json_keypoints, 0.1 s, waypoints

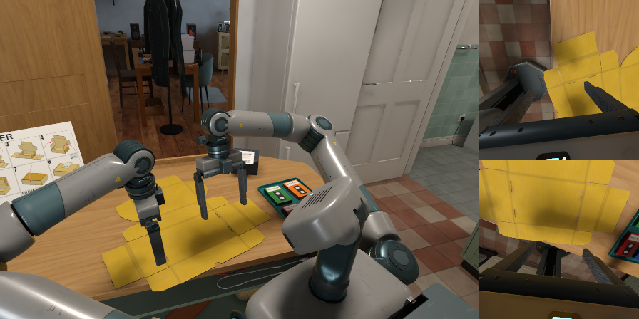R 463 -10 1051, -21 -1 -98, 4 -100 1, 124. L 446 210 1033, 2 -9 -100, 100 -9 2, 128. Base. Camera -177 358 1631, 73 -47 -49, -52 -85 5
{"right": {"points": [488.8, -8.7, 1168.4, 460.8, 61.5, 1050.6, 466.1, -82.4, 1051.6]}, "left": {"points": [444.0, 220.8, 1152.0, 519.6, 203.0, 1034.3, 372.3, 216.7, 1030.7]}, "base": [0.0, 0.0, 0.000]}

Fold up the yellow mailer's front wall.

{"right": {"points": [574.1, 9.0, 1103.5, 528.0, 74.1, 991.1, 536.3, -61.4, 991.2]}, "left": {"points": [411.9, 149.2, 1092.3, 474.5, 144.4, 975.5, 361.7, 145.3, 969.6]}, "base": [-0.6, 0.1, 0.001]}
